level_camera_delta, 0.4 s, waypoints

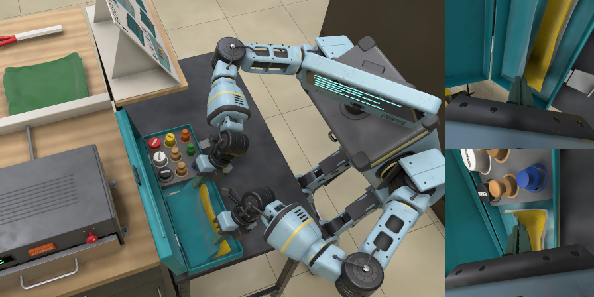R -27 1214 679, -50 85 -19, 79 53 32, 2. L 39 1213 493, -50 85 -20, 79 53 30, 2. Base. Camera 1278, 4 83 56, 100 -5 0

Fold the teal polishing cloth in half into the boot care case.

R518518509501500498501 L518518509500500499501 B500500500
